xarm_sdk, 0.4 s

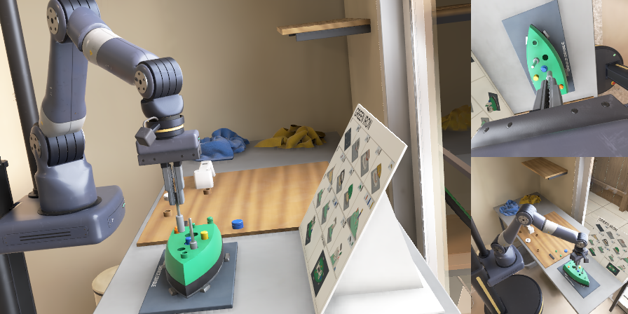R 407 -408 958, 0 1 -100, -100 0 0, 4. Base. Camera 591 -1496 1269, -6 97 -22, 99 3 -12
arm.set_servo_cartesian([407.3, -407.7, 958.0, 179.9, 0.4, -89.9])
arm.set_gripper_position(34)
base.move(0.0, 0.0, 0.0)

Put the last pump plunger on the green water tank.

arm.set_servo_cartesian([407.4, -443.2, 942.7, 180.0, 0.1, -89.9])
arm.set_gripper_position(4)
base.move(0.0, 0.1, 0.0)
